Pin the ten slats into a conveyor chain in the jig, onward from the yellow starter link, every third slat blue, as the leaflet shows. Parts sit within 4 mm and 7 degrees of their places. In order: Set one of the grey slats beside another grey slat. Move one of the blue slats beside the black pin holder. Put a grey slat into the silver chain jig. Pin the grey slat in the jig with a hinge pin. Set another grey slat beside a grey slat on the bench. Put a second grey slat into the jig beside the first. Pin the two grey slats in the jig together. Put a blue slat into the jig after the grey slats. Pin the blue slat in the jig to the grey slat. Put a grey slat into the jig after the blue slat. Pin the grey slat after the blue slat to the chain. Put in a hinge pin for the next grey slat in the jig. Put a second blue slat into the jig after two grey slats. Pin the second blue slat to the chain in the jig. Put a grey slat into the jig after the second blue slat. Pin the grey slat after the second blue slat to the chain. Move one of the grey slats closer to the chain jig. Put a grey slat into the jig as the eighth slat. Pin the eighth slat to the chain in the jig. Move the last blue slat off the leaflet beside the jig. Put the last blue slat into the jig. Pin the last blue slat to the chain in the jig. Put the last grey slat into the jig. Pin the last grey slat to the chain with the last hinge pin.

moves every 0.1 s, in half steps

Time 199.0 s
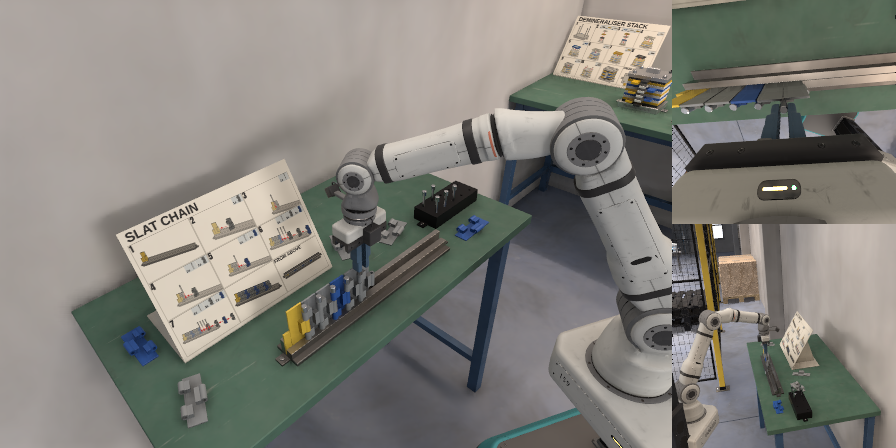C536 R509661439499600500573501568011e596578416

hold
R499500502
R497502503
R498516501
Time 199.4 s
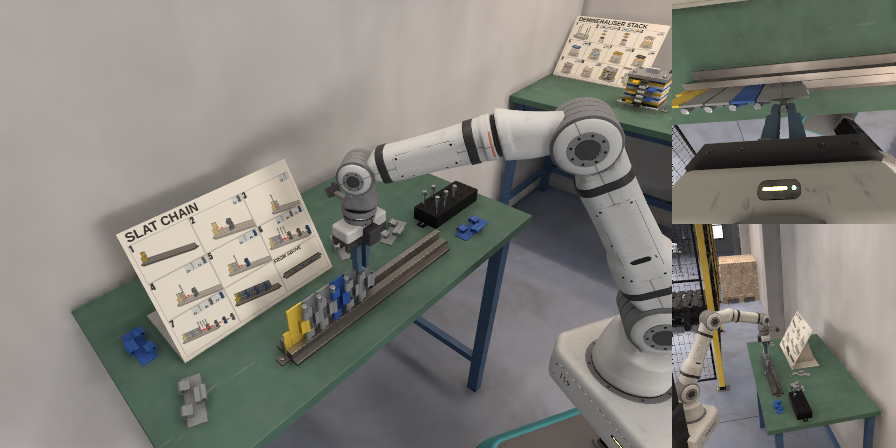C536 R508661439500600499573501568011e595578416

R498530499
R501524498
hold
R500500500
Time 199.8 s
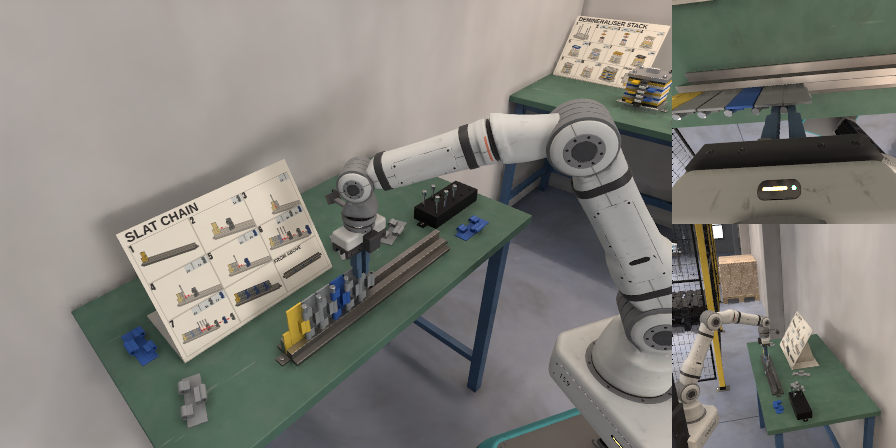C536 R509665439499600500573501568011e594579416

hold
R500500500
hold
hold
hold
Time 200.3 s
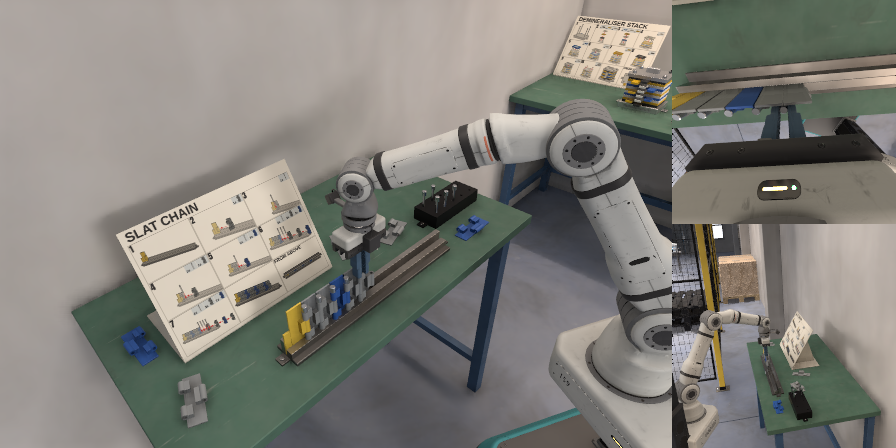C536 R508665439500600500573501568011e594579416

R500482500
R502462501
R502452501
R502454501
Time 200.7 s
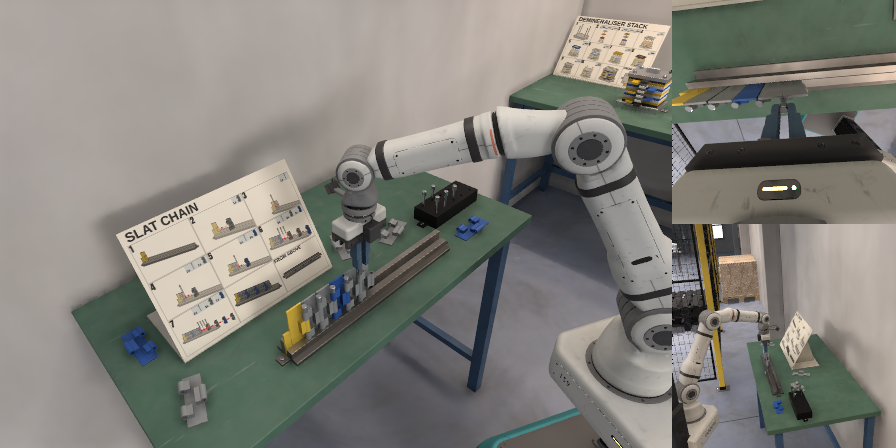C536 R509658439499600500573501568011e596578416

R500464500
R500476500
R500488500
hold
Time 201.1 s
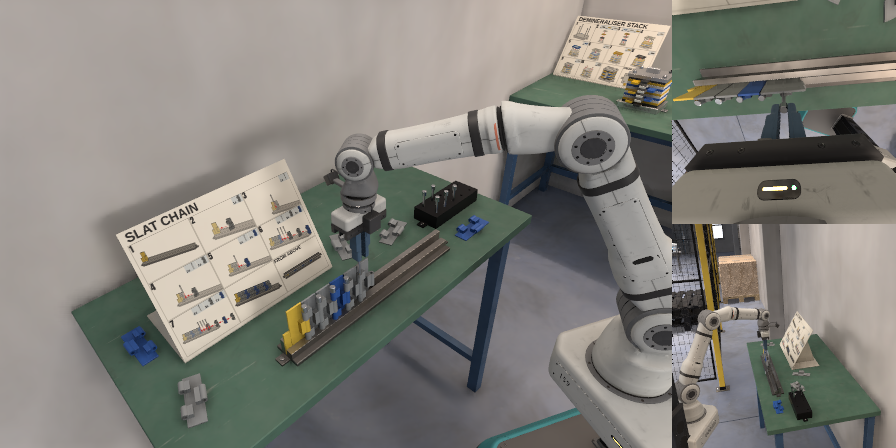C536 R509653439500600500573501568011e597577416

hold
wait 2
R500542500
R500576500
R500566500
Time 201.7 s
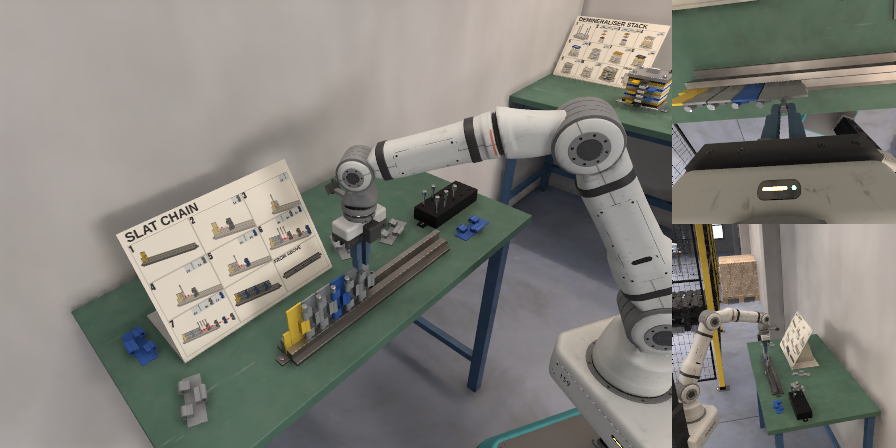C536 R509661439500600499573501568011e595578416

R501528498500500500500
R502510499
R500510500
R500510500
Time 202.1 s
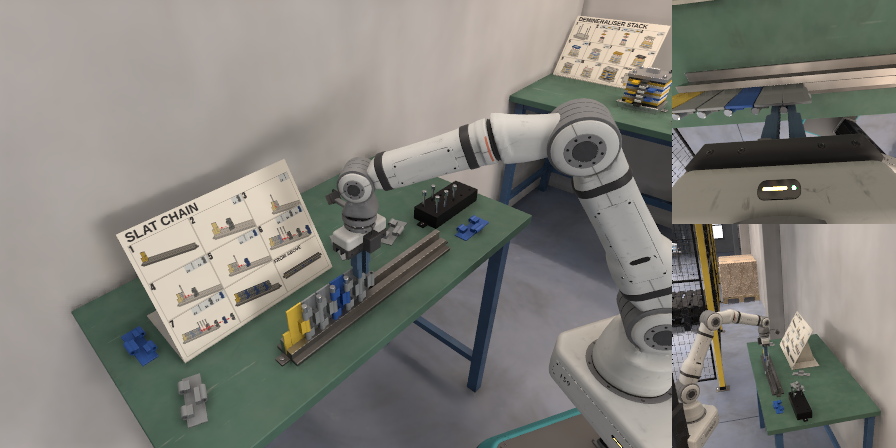C536 R509665439499600500573501568011e594579416

R500512500
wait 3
R500504500
R502496499
R503494497
R505492497
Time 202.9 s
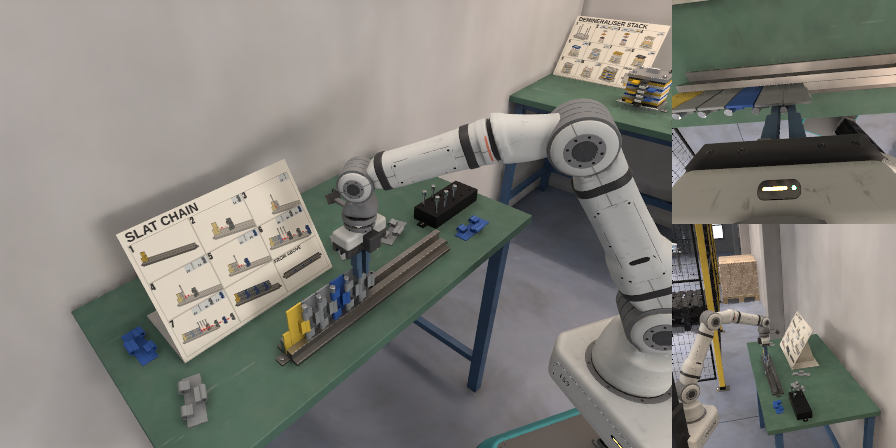C536 R509665439500600500573501568011e595579416

R503498497
R501506498
R501510498
R500510500
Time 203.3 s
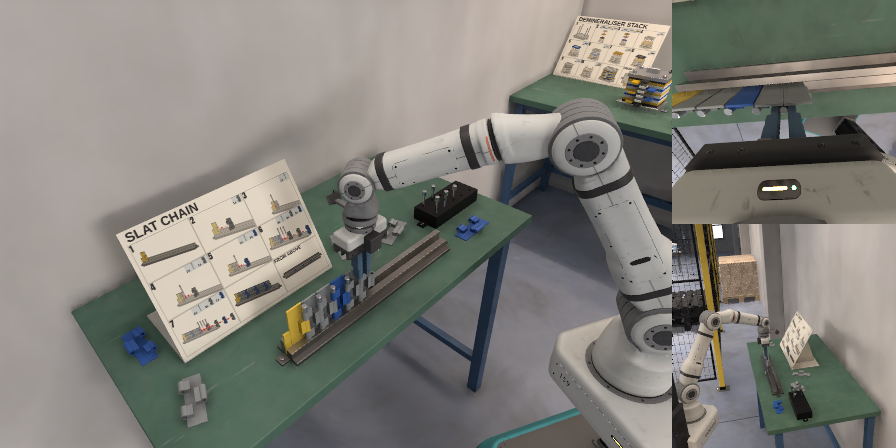C536 R509665438499600500573501568011e595578416

R502510501499500498500
R502512501
hold
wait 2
R500504500
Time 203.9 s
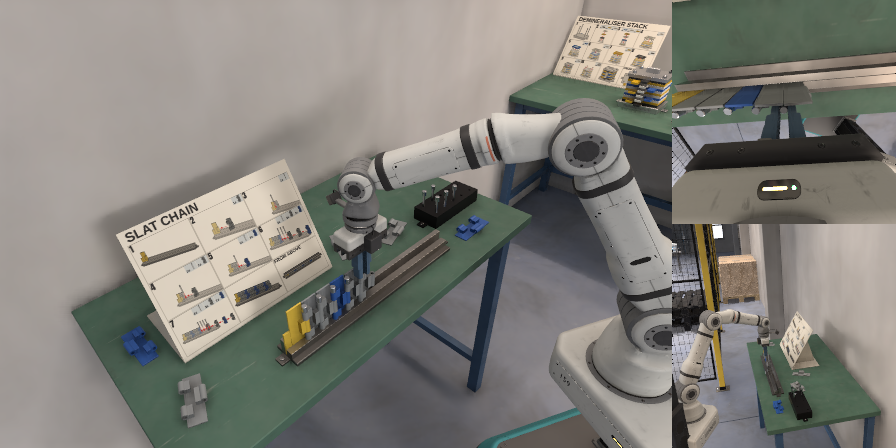C536 R509665438500600500573501568011e595578416

R500496500
R497494503
R494494507
R496500507
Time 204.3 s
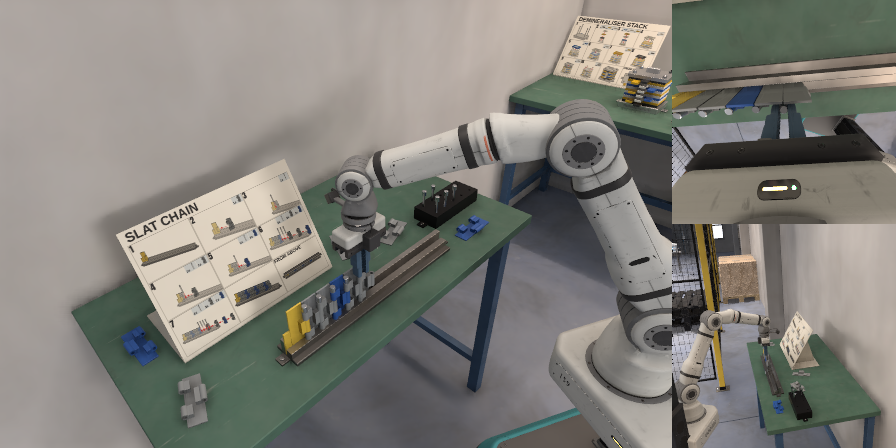C536 R509664439501600499573500568011e594579417

R497508503
R499510502
R500508500
R500510500
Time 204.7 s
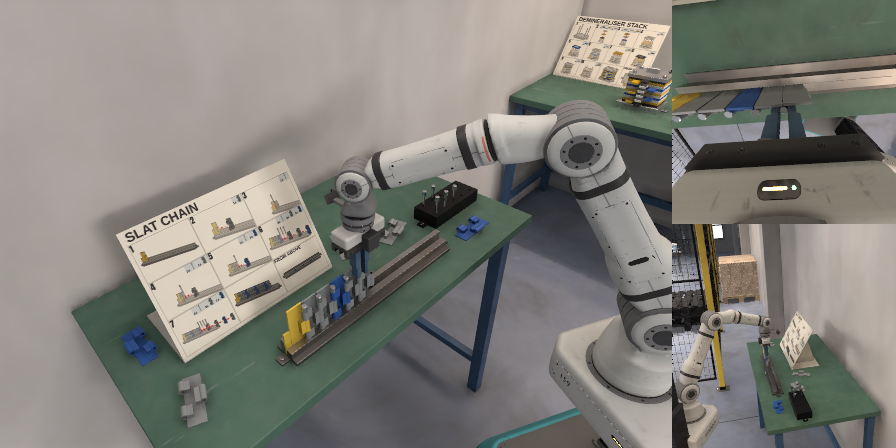C536 R508665439500600499573500568011e593579417

R500512500
hold
R499512502500500500500
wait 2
R500504500
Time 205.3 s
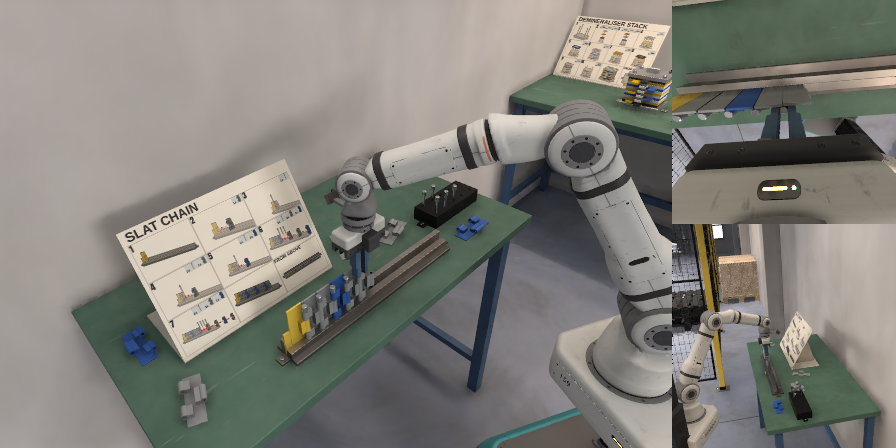C536 R508665439500600499573501568011e594579417

R500496500
R505492495
R511492489
R509500490
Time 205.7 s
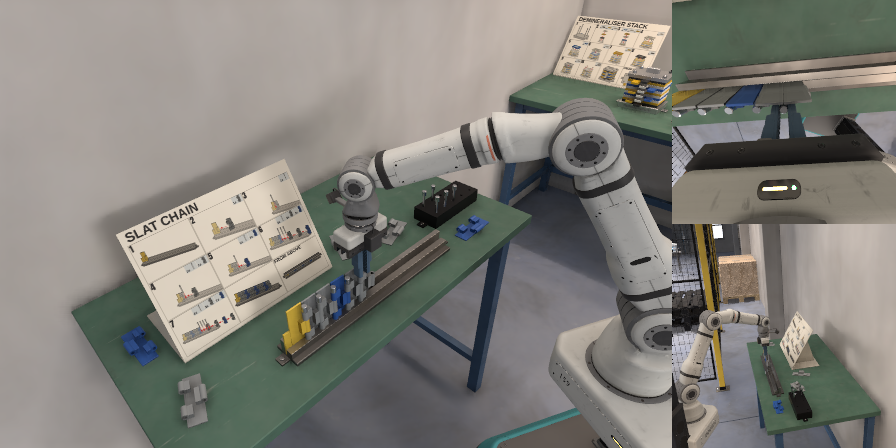C536 R510664438500600500573500568011e595578416

R503508495
R501510498
R501508498
R502510499
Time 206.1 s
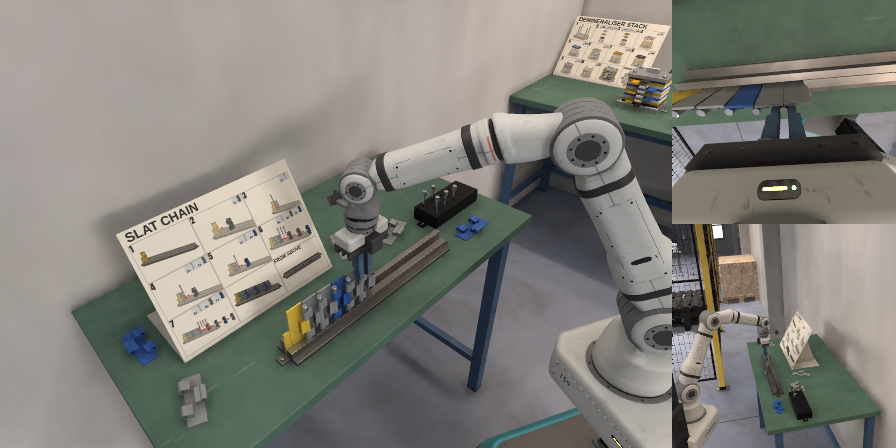C536 R509665438500600500573500568011e595578416

hold
R502512501
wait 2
R501504498
R500496500
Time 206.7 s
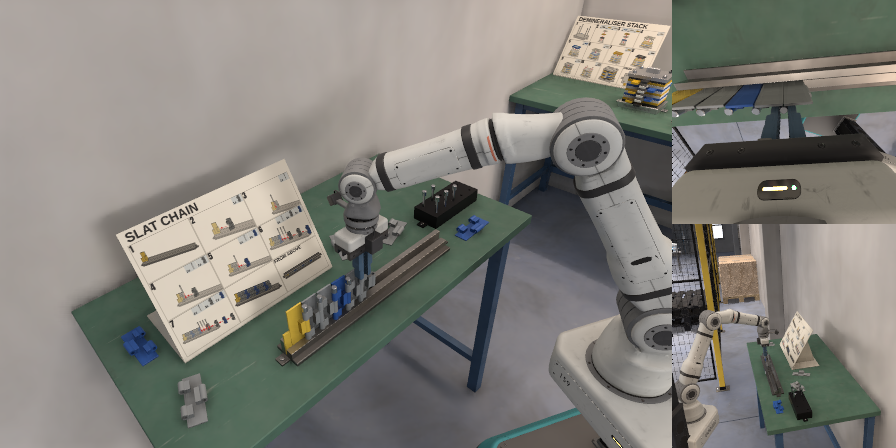C536 R509665438500600500573500568011e595578416

R494492509
R488492515
R488502513
R495510505
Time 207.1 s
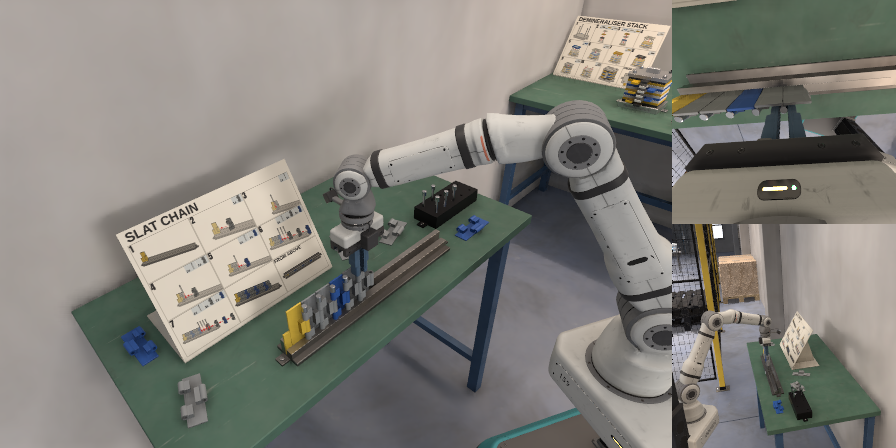C536 R508665440501600499573500568011e593580417

R500510500
R500508500
R499510502
R499512502
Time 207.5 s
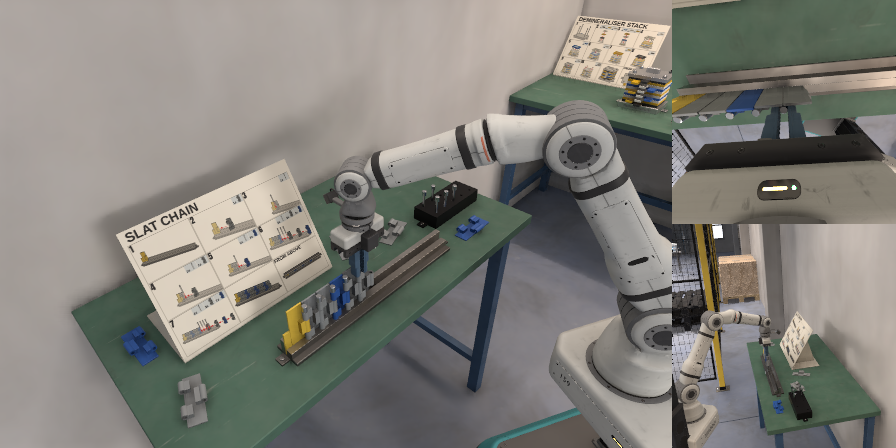C536 R508665440500600499573501568011e593580417

hold
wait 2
R502506499500500500512
R505502497
R503500497
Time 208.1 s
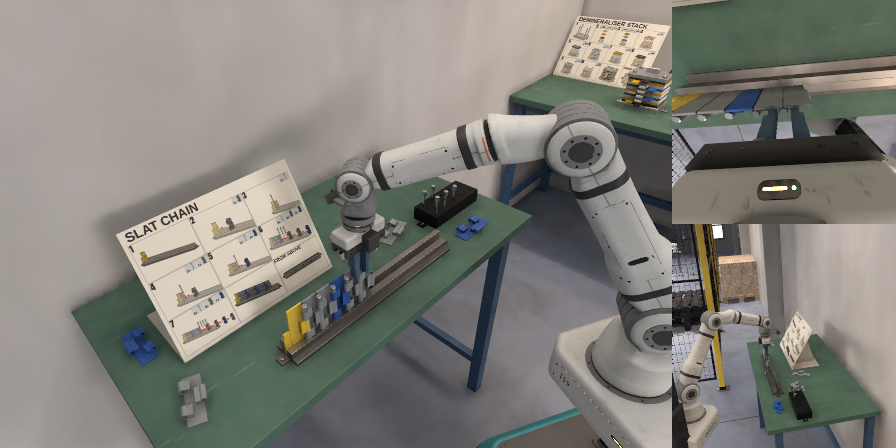C536 R508665439500600499573501568022e594579417

hold
hold
hold
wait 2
R500480500
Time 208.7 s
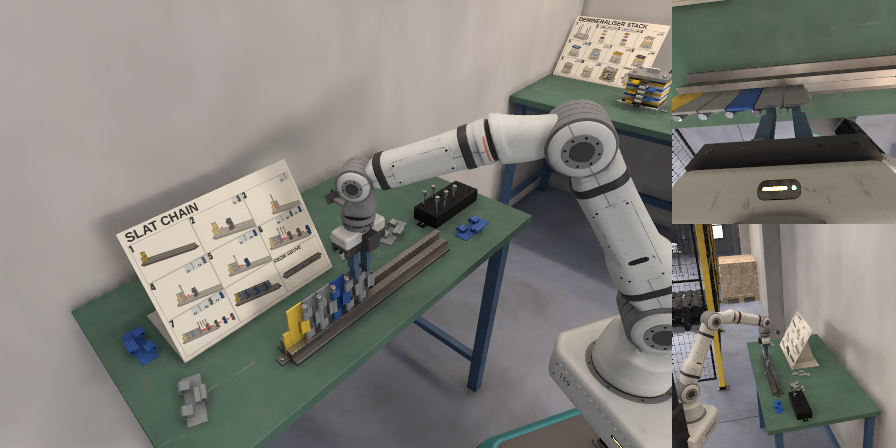C536 R508665439500600499573501568023e594579417

R503460503500502500500
R519448513496508499500
R539452531494516500513
R568472556489528501500
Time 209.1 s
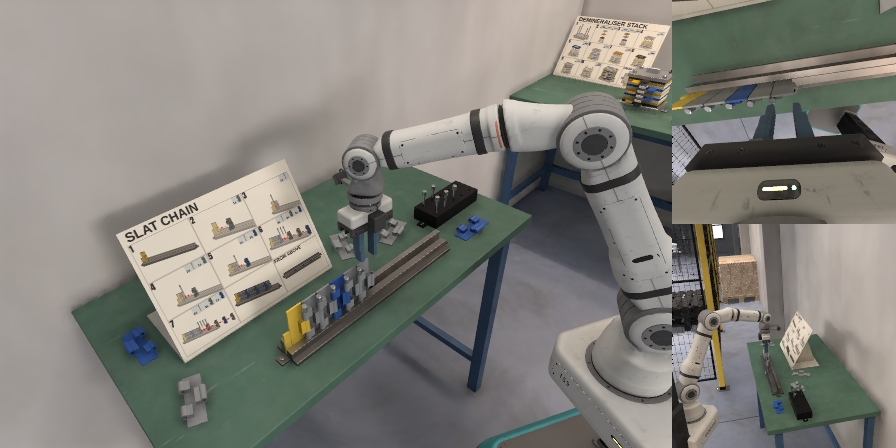C536 R514655444499600496579503562030e599577417

R592496573484538500500
R600512583480544499500
R600516583480546499500
R600516581479550501500
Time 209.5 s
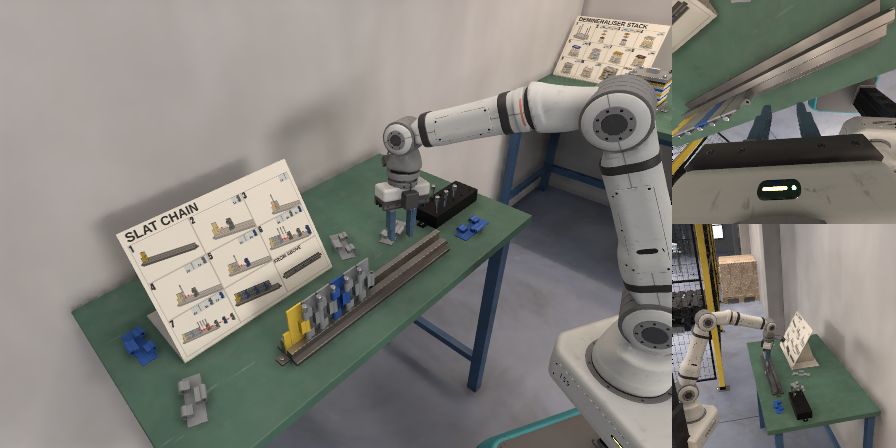C536 R534657461496598482594510532036e610572423

R602516582479552501500
R600518583479554501500
R598520582478554498500
R598520582478554498500
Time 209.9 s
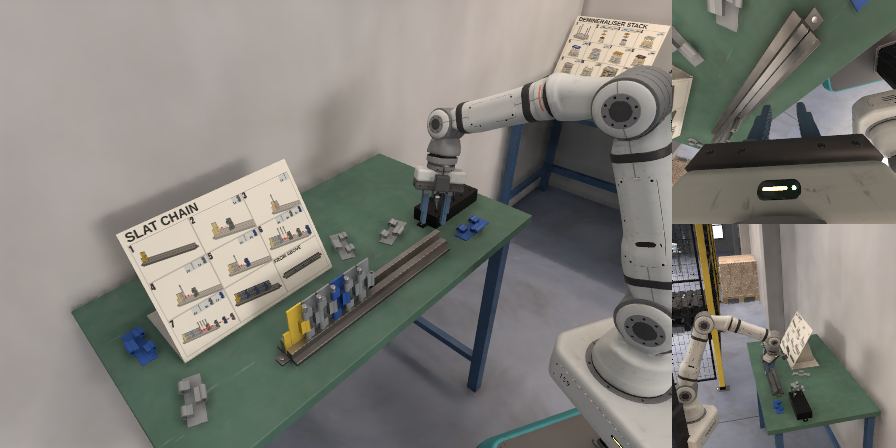C536 R553661476487595471599512496036e619571430

R597520584479552501500
R600520583479552501500
R599522585480552499500
R597524584480548499500
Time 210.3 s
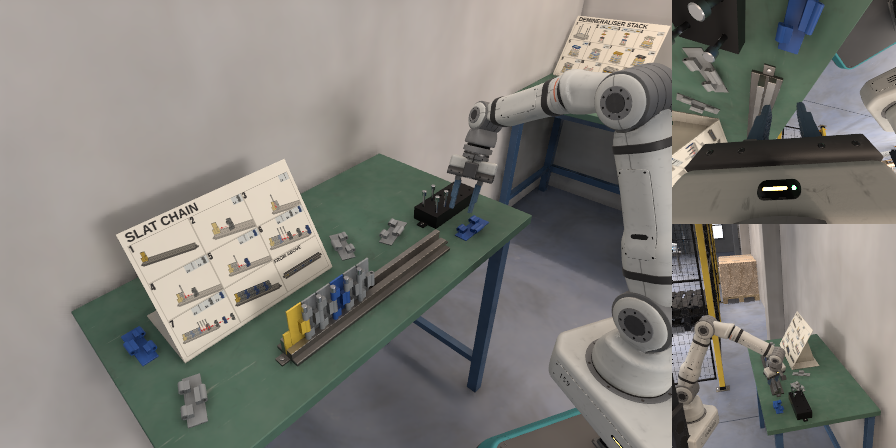C536 R576665497472589463588508453036e626573441

R594528581482546499500
R585532575484540500500
R572534563488532499500
R545538541492522500500
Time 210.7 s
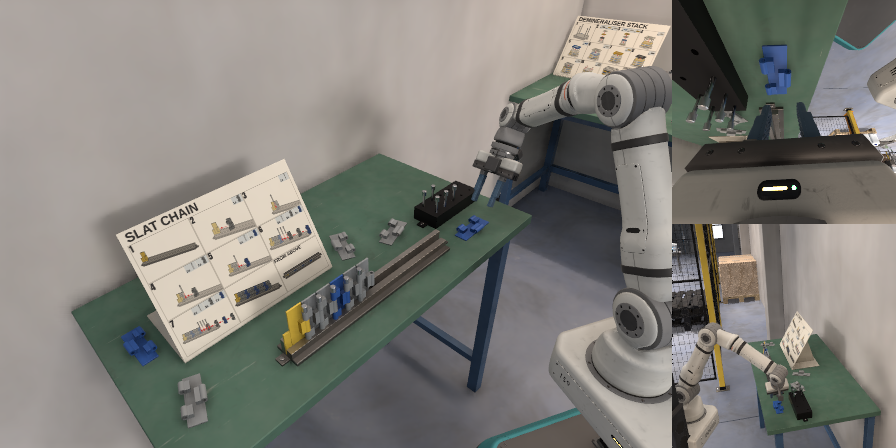C536 R593672512462584462572501430036e633579453

R519540515494514498500
R504532501498506499500
R498518499
R498508499
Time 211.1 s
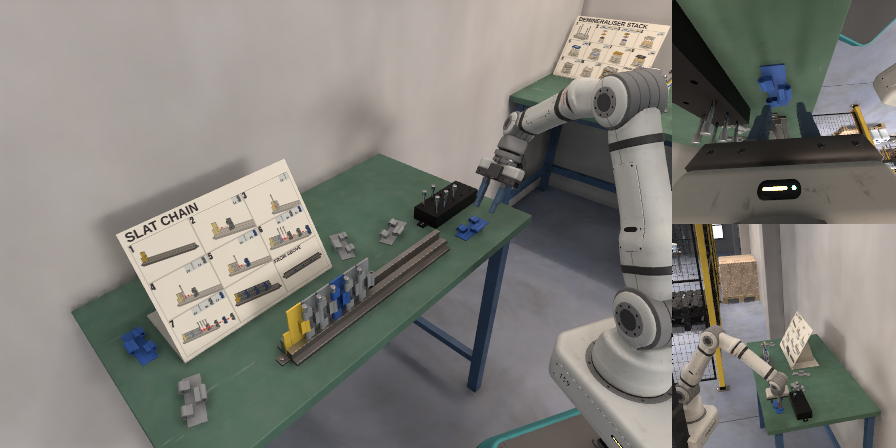C536 R594678513460584462569500427036e634581457

R496504499
hold
hold
R500500500
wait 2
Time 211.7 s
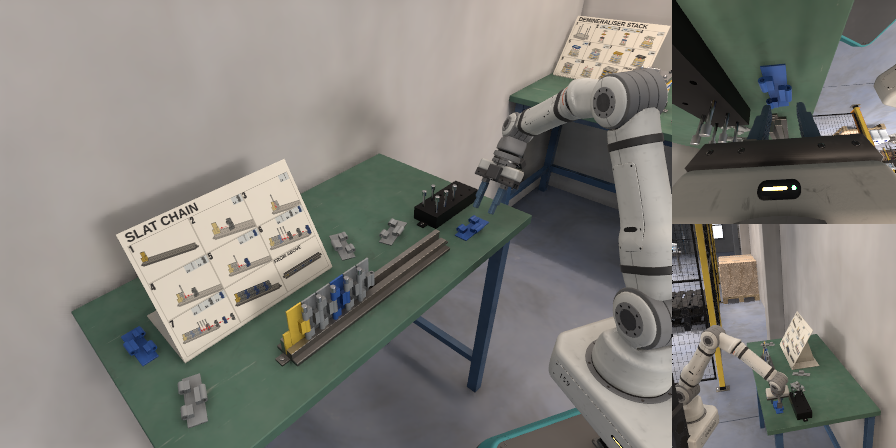C536 R594678513460584462569500427036e633581457

R496514493
R492528485
R489536480
R488534482
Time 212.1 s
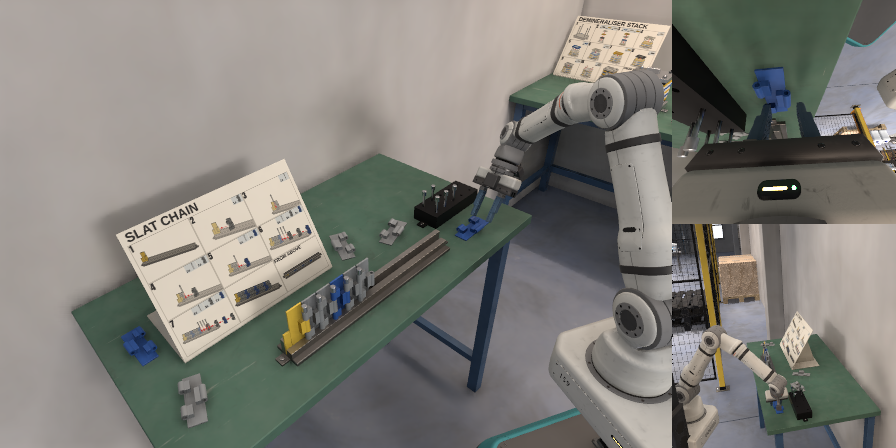C536 R592683510460584462569500427036e632581458

R487532486
R489526489
R490520491
R493514494
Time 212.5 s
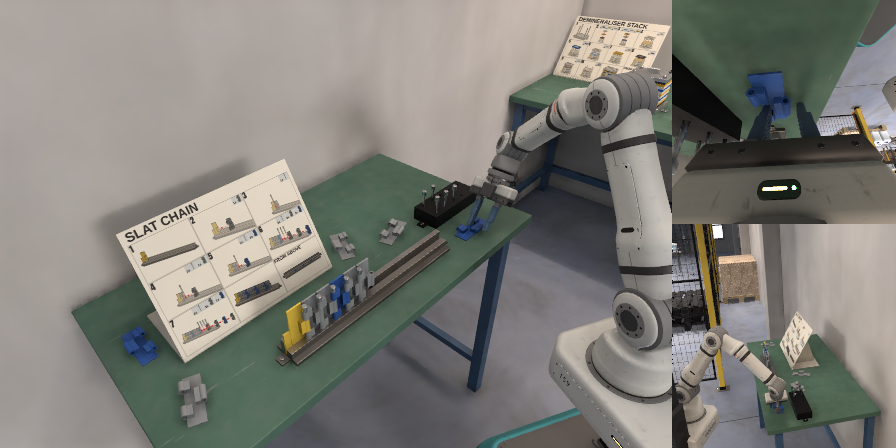C536 R589689507460584462569500427036e631582459

R497508497
hold
hold
R500498500501500498464
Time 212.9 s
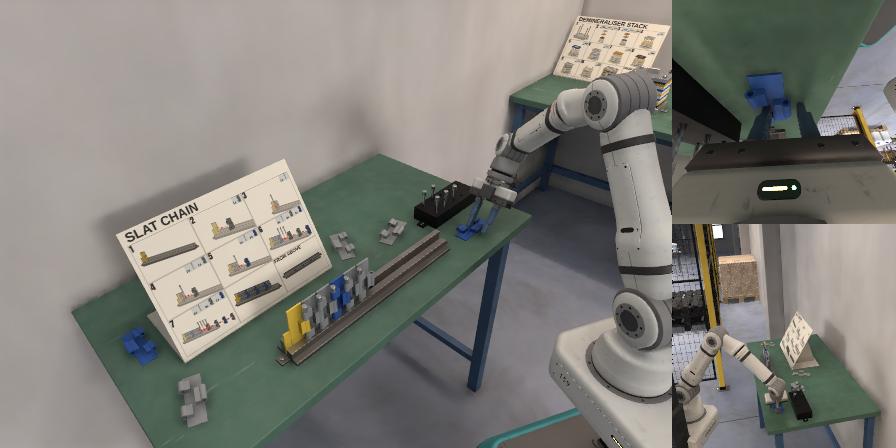C536 R589690507461584462569500427036e631583459

hold
hold
hold
hold
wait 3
